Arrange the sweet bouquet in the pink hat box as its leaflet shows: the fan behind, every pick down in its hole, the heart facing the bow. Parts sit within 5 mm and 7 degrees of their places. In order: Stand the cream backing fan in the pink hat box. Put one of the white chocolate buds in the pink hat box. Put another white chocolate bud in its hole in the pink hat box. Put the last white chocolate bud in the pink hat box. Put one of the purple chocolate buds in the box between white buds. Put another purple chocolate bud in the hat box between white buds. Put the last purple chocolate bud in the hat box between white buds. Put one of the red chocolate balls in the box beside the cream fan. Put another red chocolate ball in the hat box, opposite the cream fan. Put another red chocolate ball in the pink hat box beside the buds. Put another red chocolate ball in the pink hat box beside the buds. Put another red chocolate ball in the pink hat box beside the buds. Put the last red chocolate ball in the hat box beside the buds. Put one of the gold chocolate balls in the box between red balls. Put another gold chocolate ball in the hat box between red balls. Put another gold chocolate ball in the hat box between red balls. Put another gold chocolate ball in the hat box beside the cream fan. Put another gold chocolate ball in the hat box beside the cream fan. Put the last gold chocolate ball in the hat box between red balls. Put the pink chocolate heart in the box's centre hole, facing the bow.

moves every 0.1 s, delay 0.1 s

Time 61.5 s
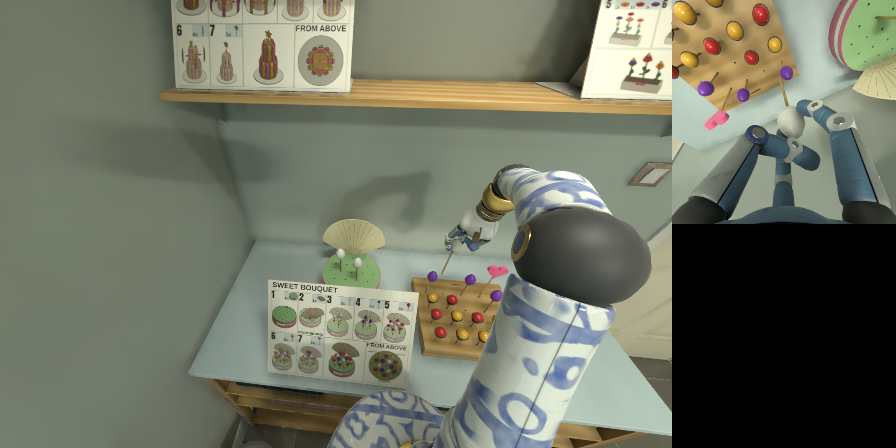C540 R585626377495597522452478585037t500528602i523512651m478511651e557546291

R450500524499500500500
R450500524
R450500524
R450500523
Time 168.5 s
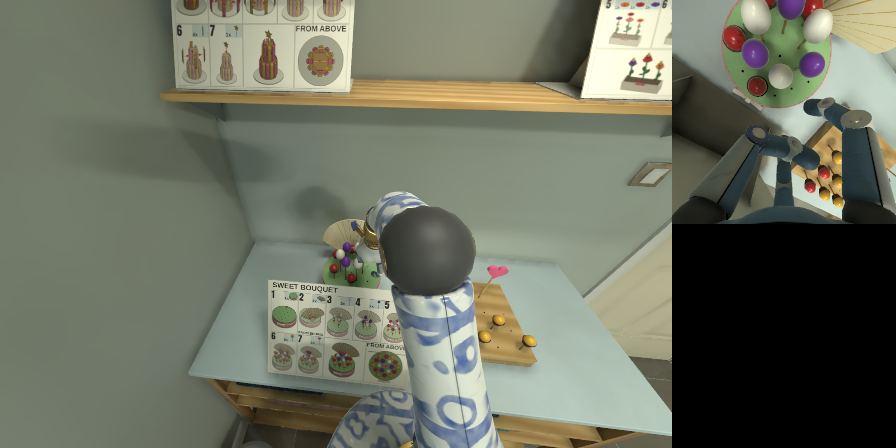C540 R527653379495597526600504504048t500528603i529517647m471517646e524548294

R535504489491511512500
R535504490490511512500
R534503490490511512500
R535503490490511511500
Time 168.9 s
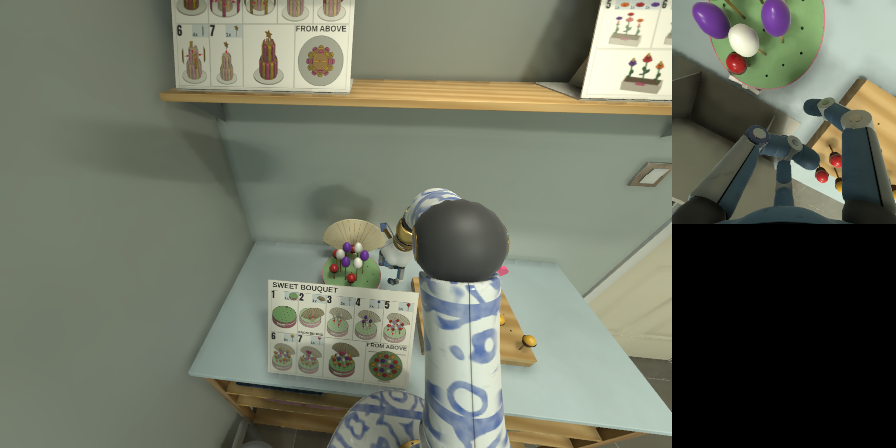C540 R543654373480597514596522485048t500528603i529517647m471517646e536549299

R536504489490511511500
R536504489490511511500
R537505489489511511500
R539506488488510510500
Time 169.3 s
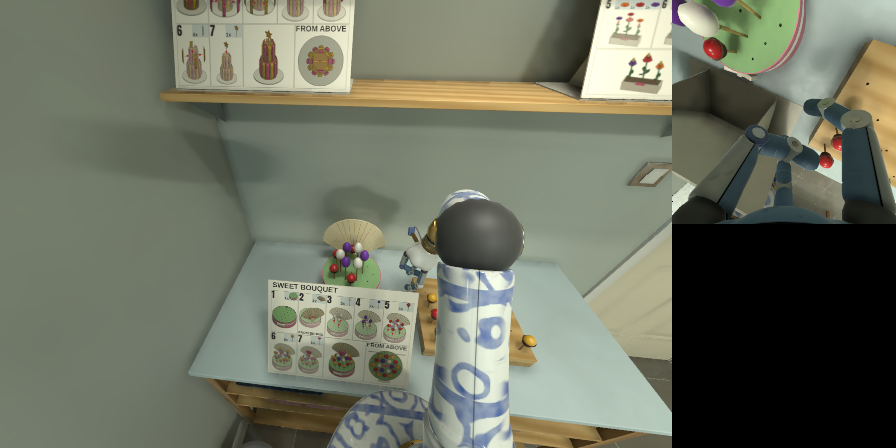C540 R558656369466594504588533465048t500528603i529517647m471517646e546554306

R541507487488510510500
R543508486488510509500
R543511485488510508500
R542514484489509508500
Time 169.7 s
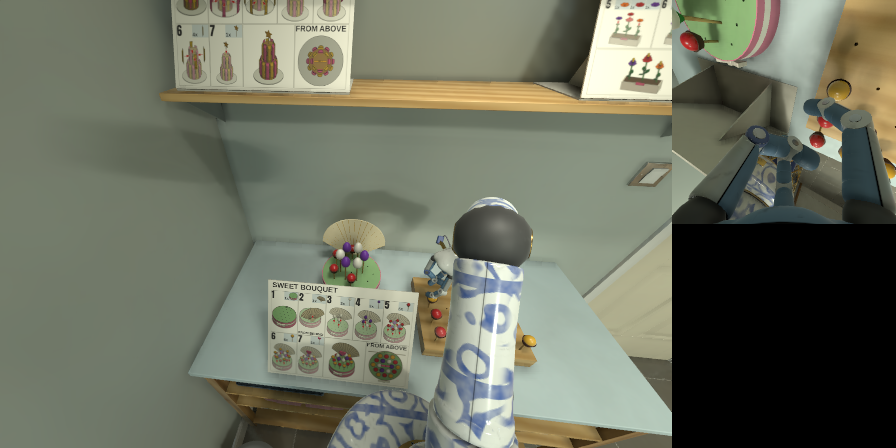C540 R575659362454589494577536447048t500528603i529517647m471517646e558563313

R536517486491506506500
R527518488494504504500
R515518492
R506515495499501500500
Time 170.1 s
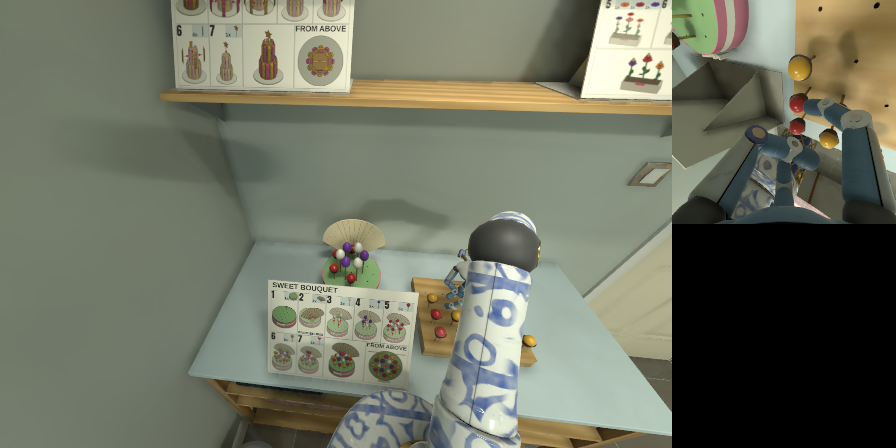C540 R587666357448585489571536439048t500528603i529517647m471517646e568572317

R502509498
R500503499
hold
hold
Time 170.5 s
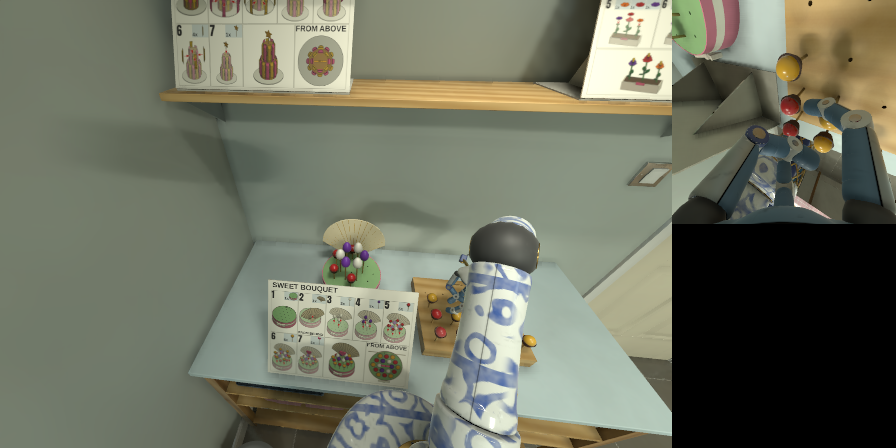C540 R587669357448585489571535439048t500528603i529517647m471517646e568573318

R495506498
R491514496e494502504
R487519496
R486520496
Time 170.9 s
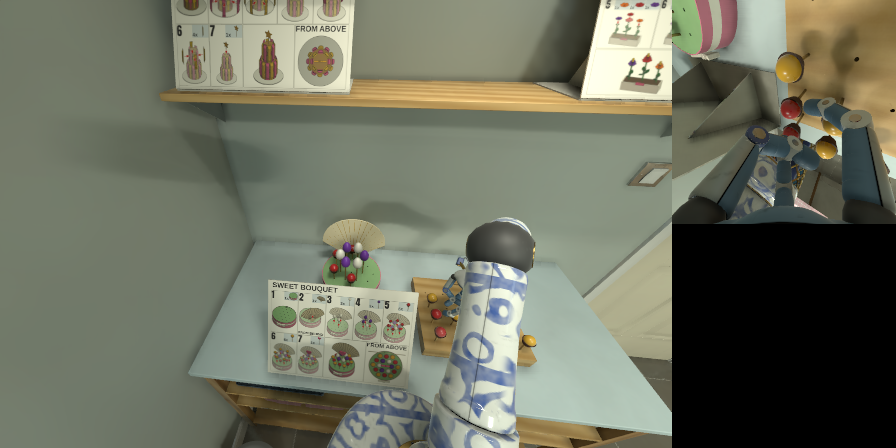C540 R584674356448585489571535439048t500528603i529517647m471517646e566574319

R489517497
R492512497501500500500
R496506499
R498502500
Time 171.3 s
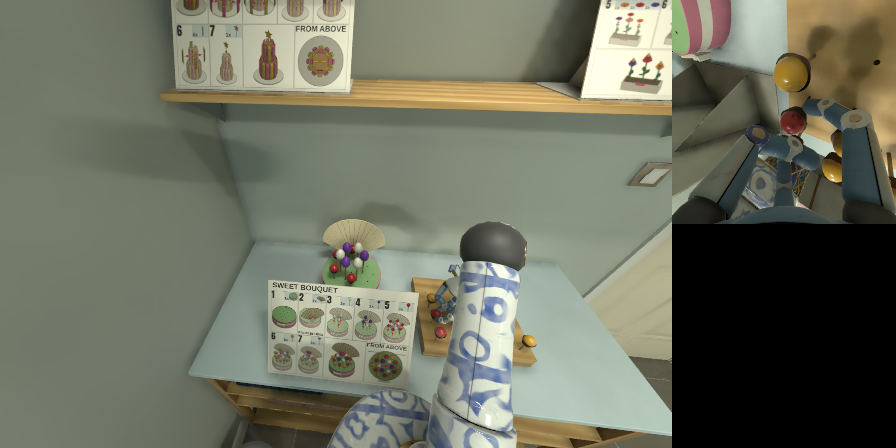C540 R580679354448585489571536439048t500528603i529517647m471517646e566575320

hold
hold
Ri495497500m505497501
Ri496498501m504498501
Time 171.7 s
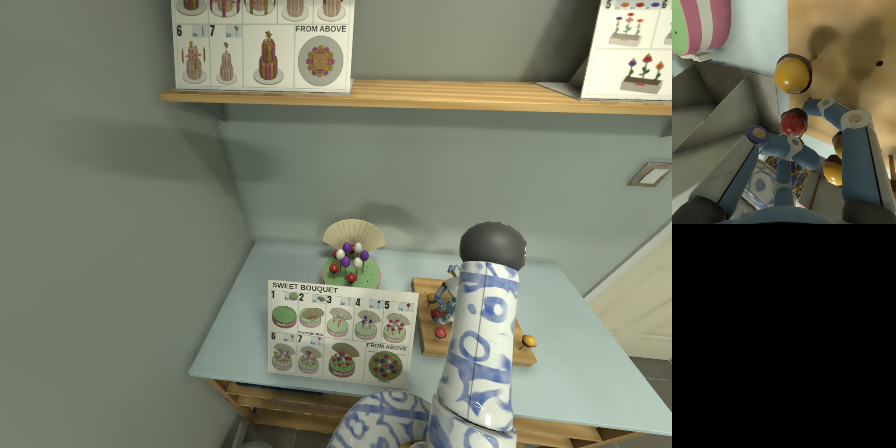C540 R580679355448585489571536439047t500528603i529517647m471517647e565575320

Ri496498501m504498501
Ri496498501m504498501
Ri496498501m504498501
Ri496498501m504498501
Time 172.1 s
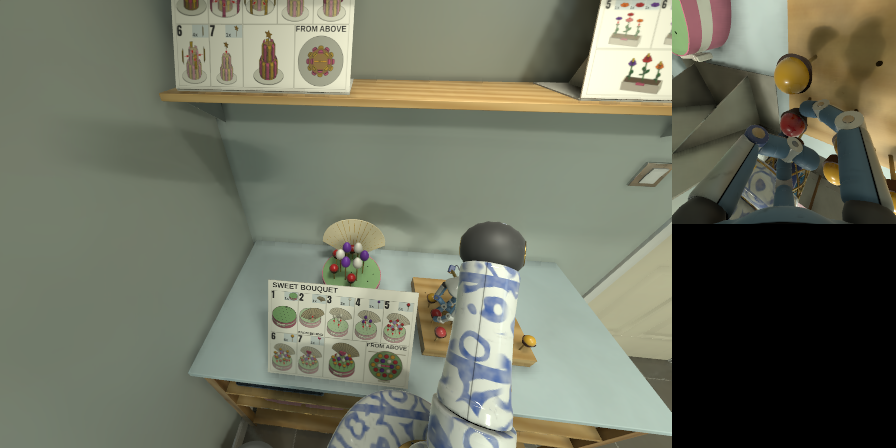C540 R580679355448585489571536439040t500528603i524514648m476514648e565575320

Ri496498501m504498501
Ri496498501m504497501
Ri496498501
Ri496498501m505498501
Ri494497500m506498500
Rm506498499
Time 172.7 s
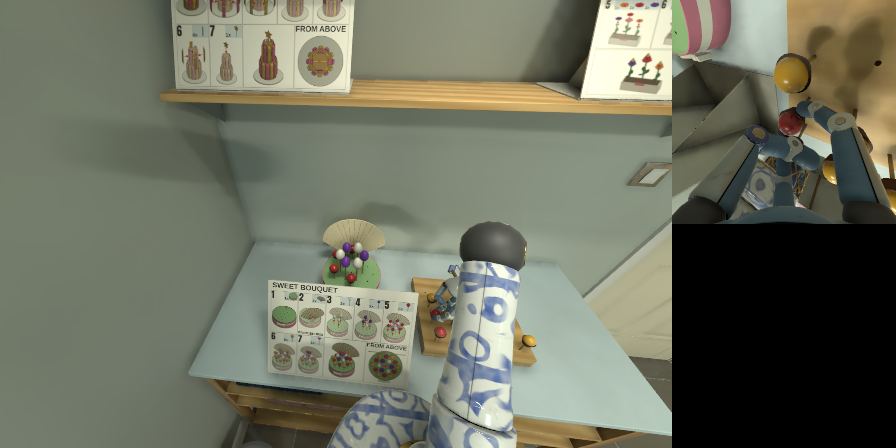C540 R580679355448585489571536439037t500528603i523512651m478512651e565575320

hold
R499501499
R499500499
R499494499
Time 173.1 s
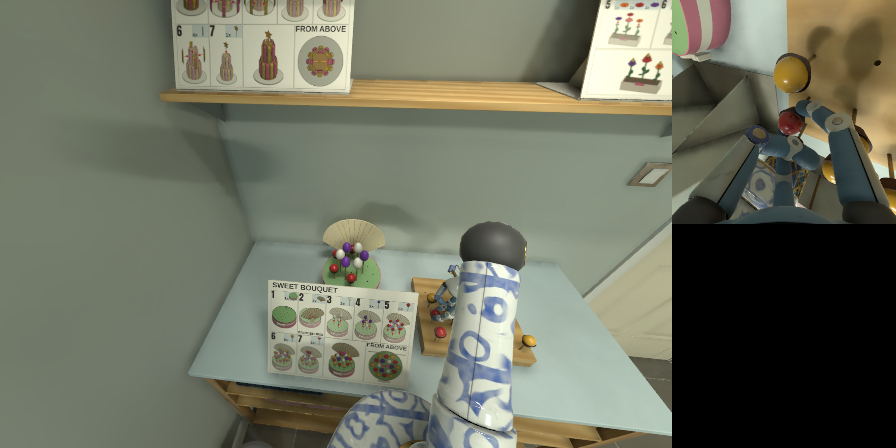C540 R580679354448585489571536439036t500528603i523511651m478511651e565574320

R499487500
R499478500
R499472500
R496470502500501500500
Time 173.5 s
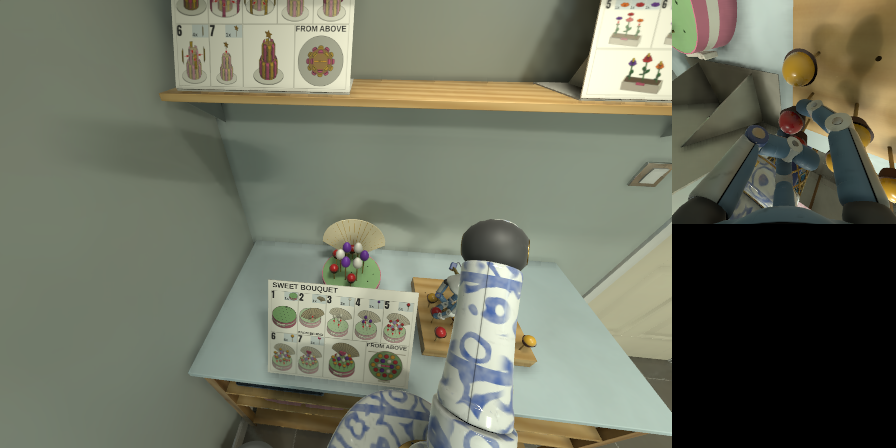C540 R580674354448585490571536439036t500528603i523511652m479512651e564572318

R491471507499502501500
R482475514499503501500
R472480520500505500500
R464484526500507500500
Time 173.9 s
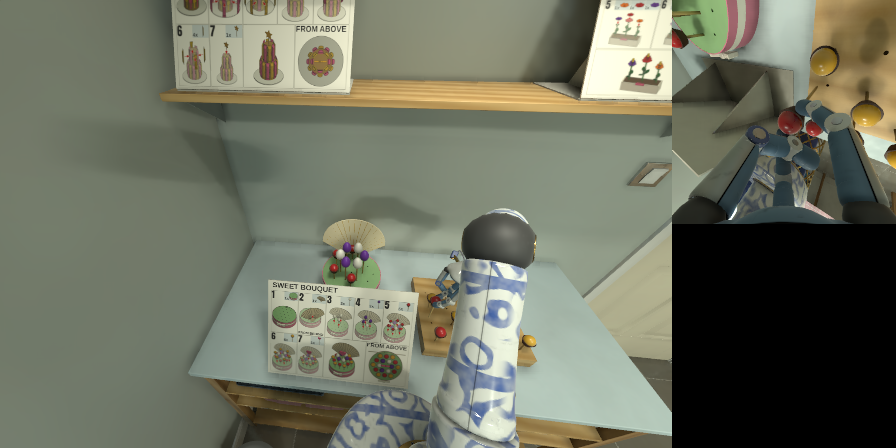C540 R575662359447585491568536436036t500528603i523511652m478511651e559565314

R459485529500508500500
R457487531500509501500
R457488531500510501500
R456489532500511500500
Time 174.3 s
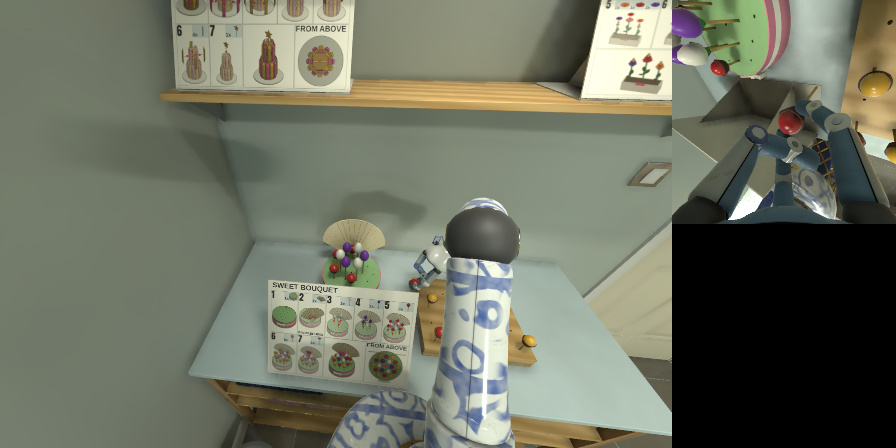C540 R558656371447585497560535428036t500528603i523511652m478511651e551563314

R456490532500510500500
R458492530501509500500
R462495528501508501500
R467498524501506501500
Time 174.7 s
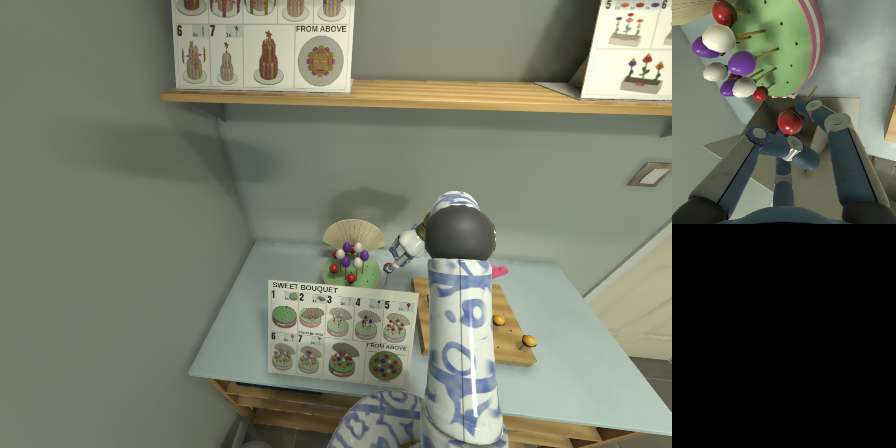C540 R542652382447585503551535422036t500528603i523511652m478511651e544563315

R473502519500504500500
R483507512500503500500e489508506
R491510506
R497508502
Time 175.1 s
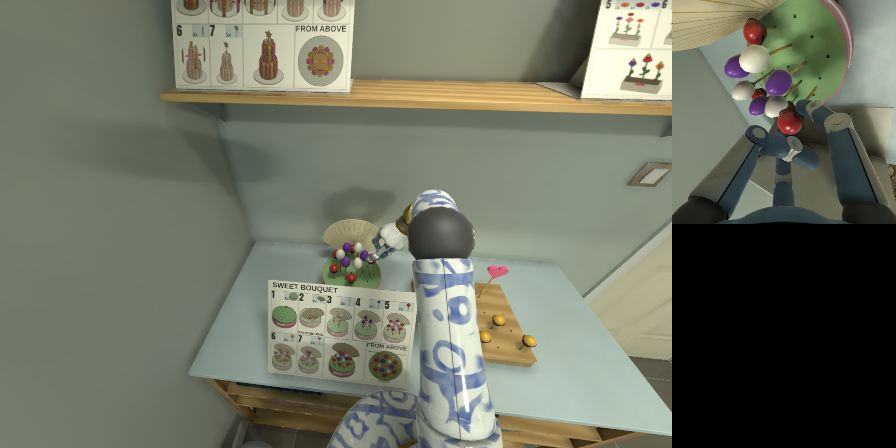C540 R530653391447585507545535418036t500528603i523511652m478511651e539566318

hold
hold
hold
hold
R500502499
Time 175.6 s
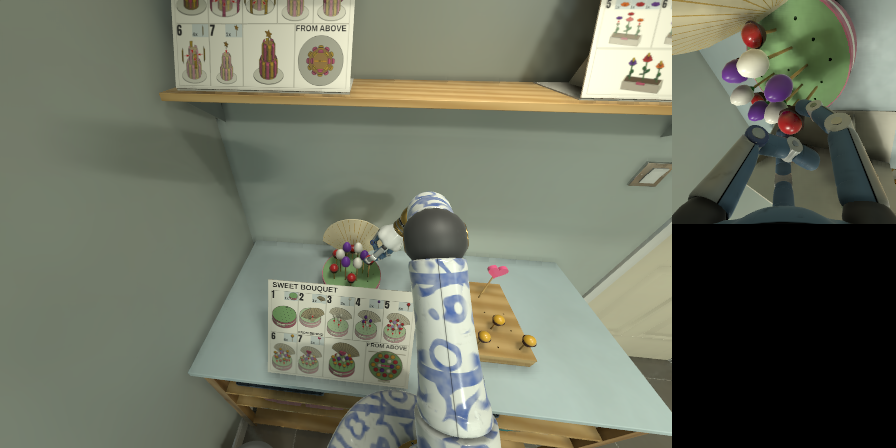C540 R530655391447584507545535418036t500528603i523511652m478511651e539566318

R501505499
R501506499
R501506499
R500505499
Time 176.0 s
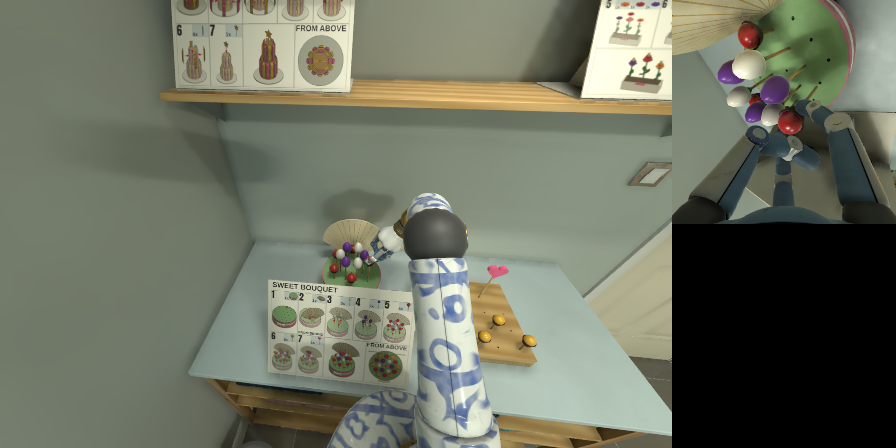C540 R530656391447584507545535418036t500528603i523511652m478511651e539567318

R500506499
R500506500
R500506500
R500505500
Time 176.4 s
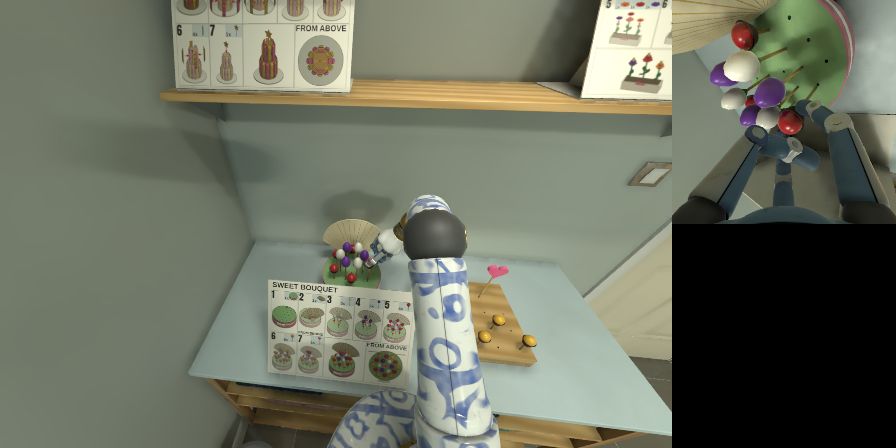C540 R530659391447584507545535418036t500528603i523511652m478511651e539568319

R500505500
R500506500
R501506500500500501500
R501506500
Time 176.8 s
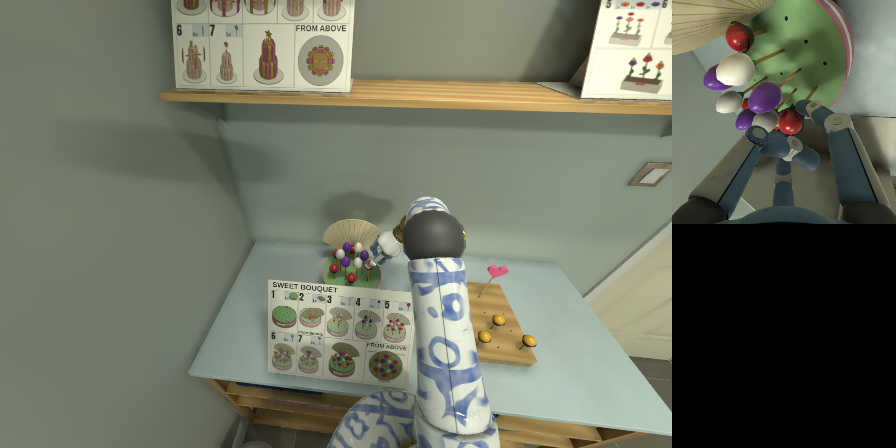C540 R530662391447584507545535418036t500528603i523511652m478511651e539569320

R502505500500500501500
R502506499
R502506499501500501500
R501506500
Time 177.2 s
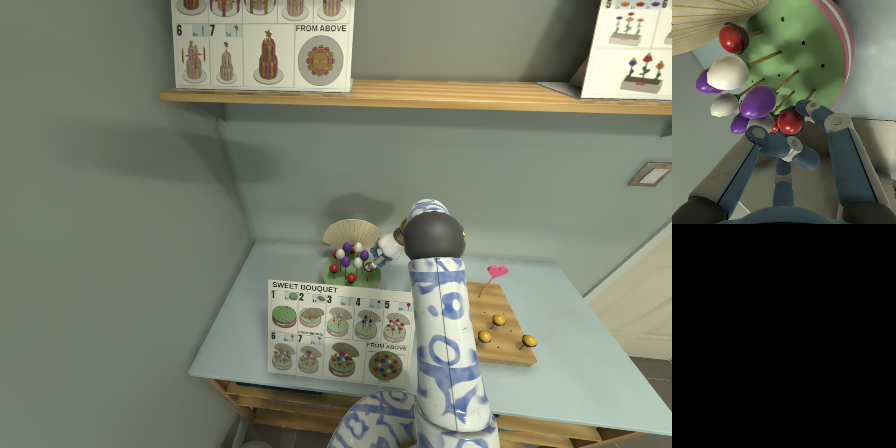C540 R530664391446584507545536418036t500528603i523511652m478511651e540570321

R500505500
R499505500
R500506500
R500506500
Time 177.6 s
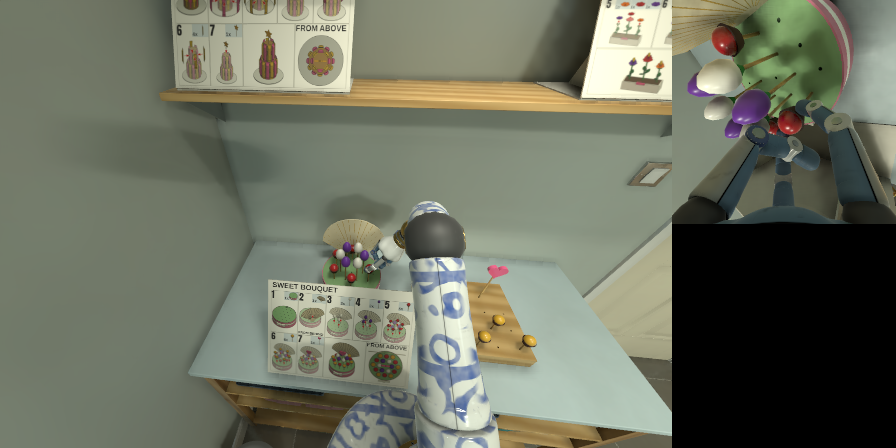C540 R531667391445583508545537419036t500528603i523511652m478511651e540571322

R500506500
R500506499
R500504499
hold
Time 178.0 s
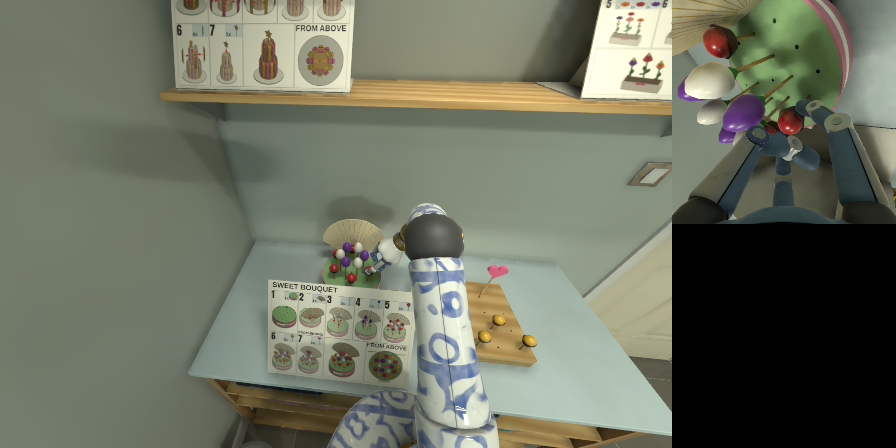C540 R531669391445583508545537419036t500528603i523511652m478511651e541572323

R500500500
hold
hold
Ri505503500m495503500
Ri504503499m496503499
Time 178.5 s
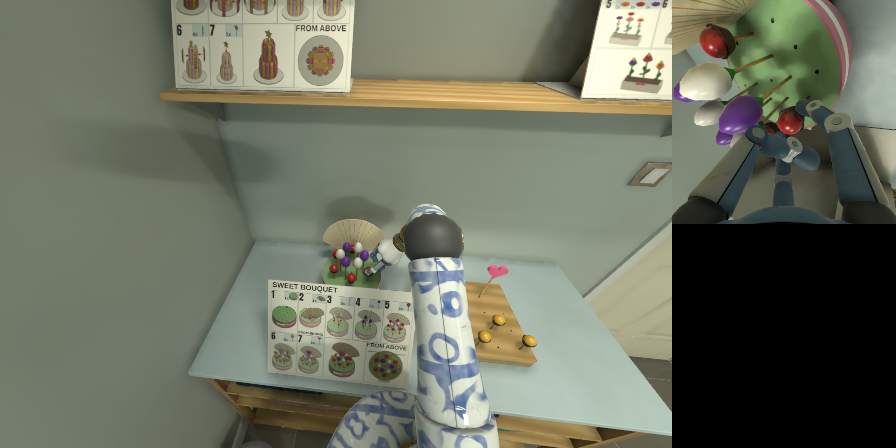C540 R530670391445583508545537419036t500528603i523511652m478511651e541572323

hold
Ri504503499m496503499
Ri504503499m496503499
Ri504503499m496503499
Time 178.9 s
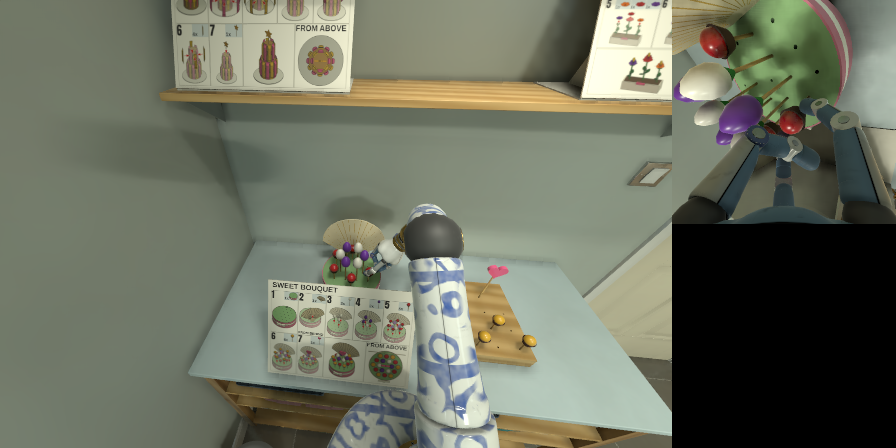C540 R531670391445583508545537419044t500528603i528515650m473515649e541572323

Ri504503499m496503499
Ri503503499m498502499
Ri502502499m499501499
Ri500501499m500500499
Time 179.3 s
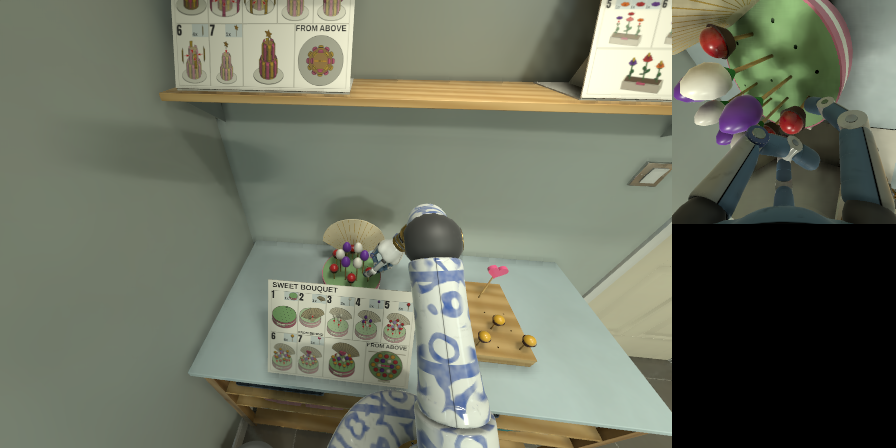C540 R531670391445583508545537419050t500528603i532518649m470517648e541572323

Ri499500498m501500498
hold
R500498500i498499498m500500499
R501492500
R503483500
R505473499
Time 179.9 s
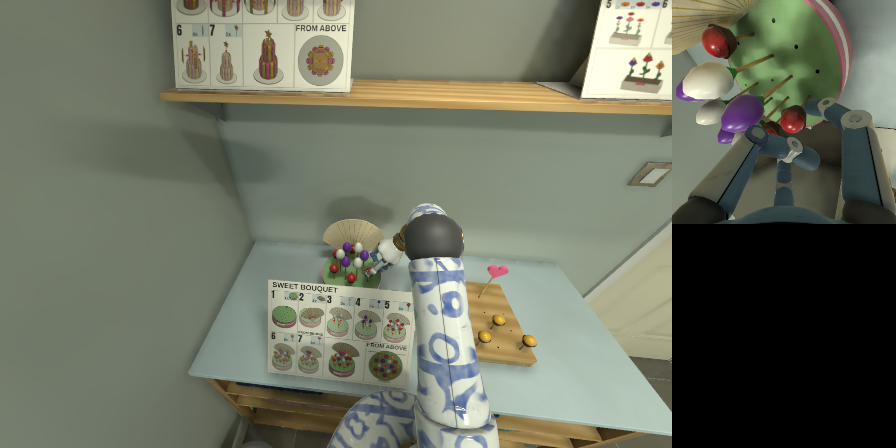C540 R531667391445583508545537419048t500528603i529517646m471517646e541571321

R507466496499500500500
R514463489497499498500
R522463482496497495500
R529468474493495491500
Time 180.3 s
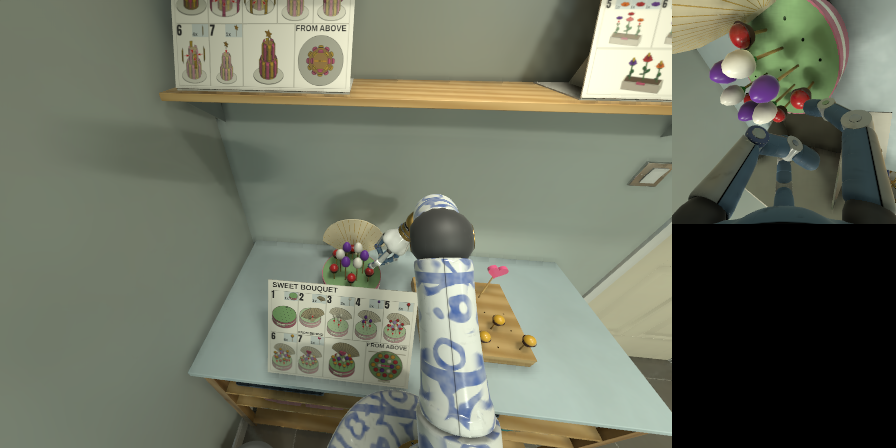C540 R536653388447585506546534418048t500528603i529517646m471517646e541563316

R534475468491494489500
R537482465490493487500
R538488463488492486500
R538493462487491486500
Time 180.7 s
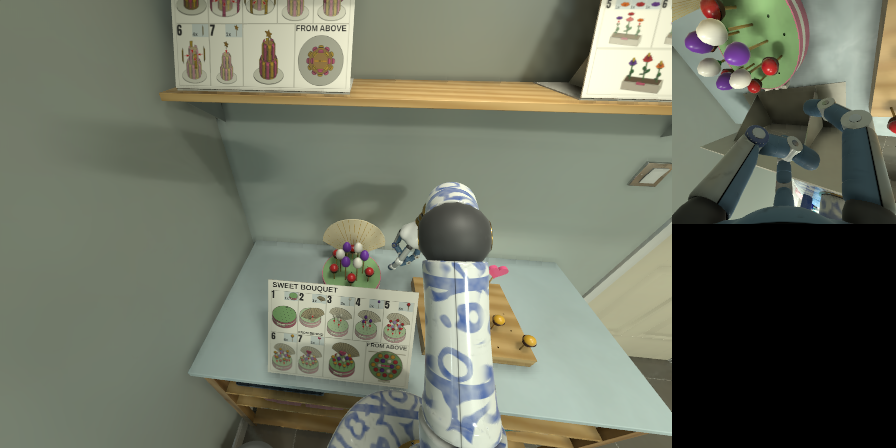C540 R550644374461592492557517419048t500528603i529517646m471517646e541558310

R538497462487491486500
R538501461488492487500
R537506461488492488500
R534514464489493490500
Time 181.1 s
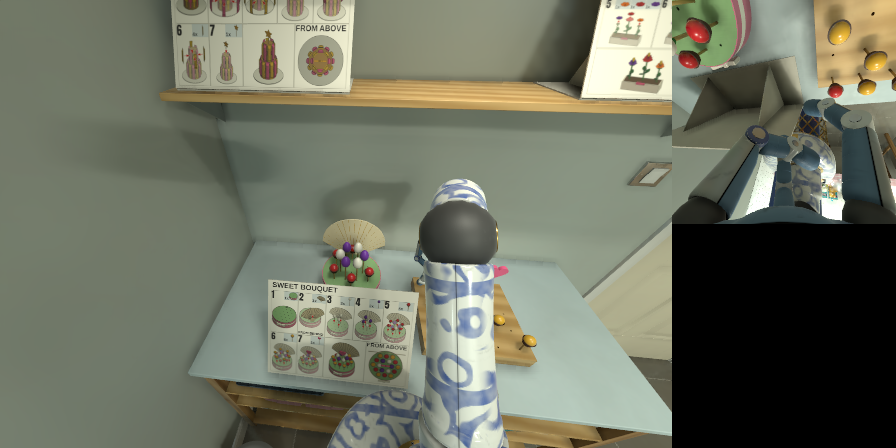C540 R566643358480594473566493425048t500528603i529517646m471517646e541556308

R529522469491495491500e495505507
R520530476494496494500
R512537484496497496500
R505538490
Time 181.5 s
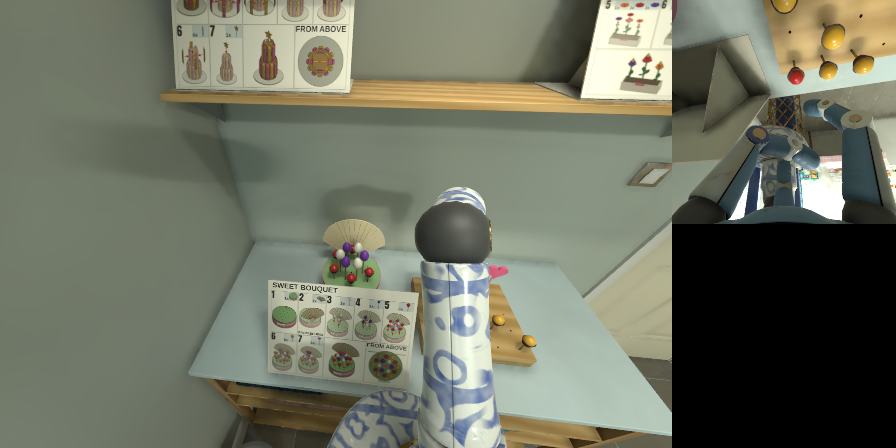C540 R577654346492592463570479431048t500528603i529517646m471517646e540559312

R501535494
R499528496
R500520498
R500511499
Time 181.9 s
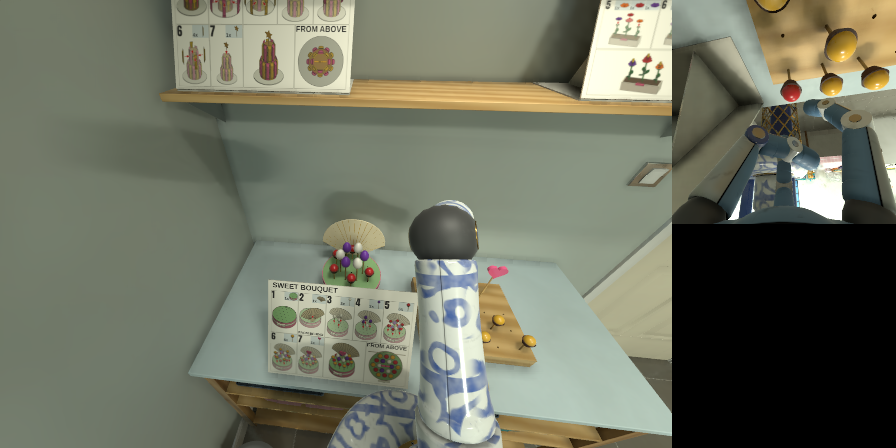C540 R578667343493592461570477432048t500528603i529517646m471517646e540564316

hold
R500500500
hold
R500501500
R500508498
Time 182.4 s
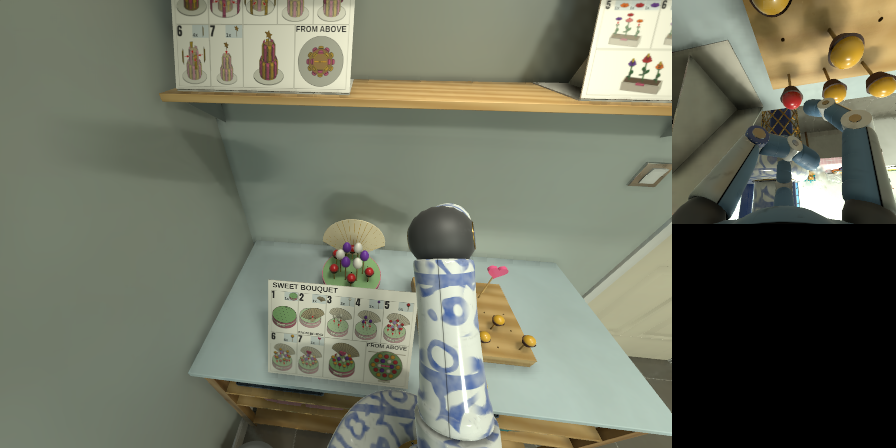C540 R578669343493592461570477432048t500528603i529517646m471517646e540564316

R501516496
R501522495
R500523495
R499520495
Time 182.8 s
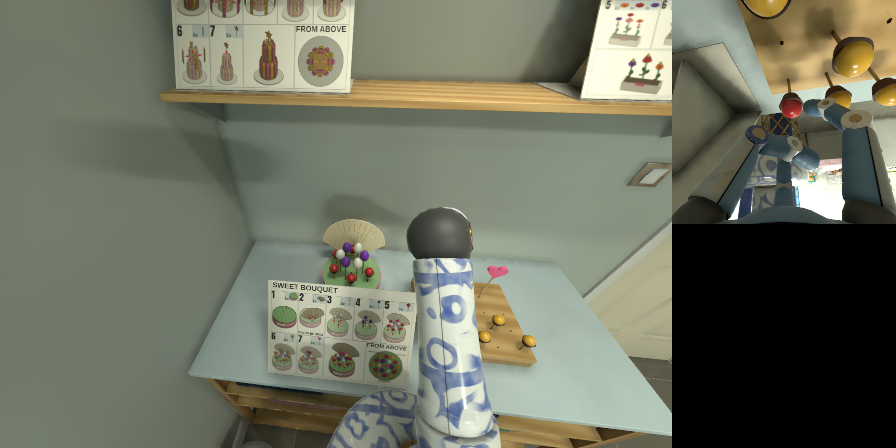C540 R578676342493592461570477432048t500528603i529517646m471517646e541568319

R500514497
R500507499
hold
hold
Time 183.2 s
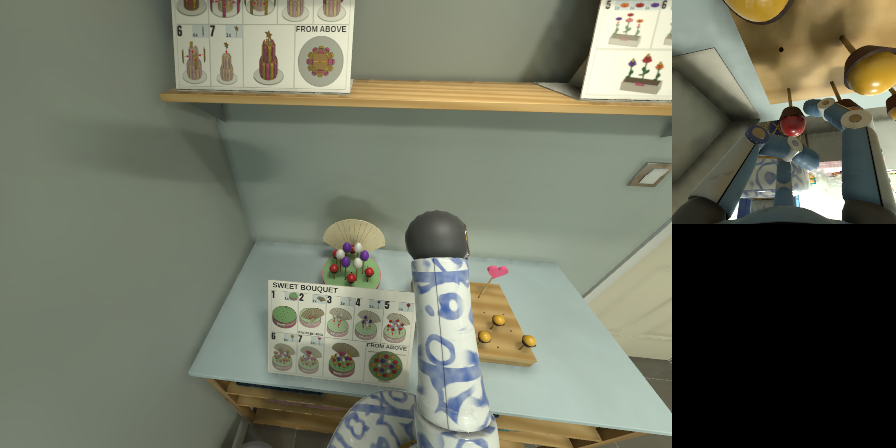C540 R578681341493592461570477432048t500528603i529517646m471517646e541569320

R500500499
Ri496497501m505497501
R500500500i496498501m504498501
Ri496498501m504498501
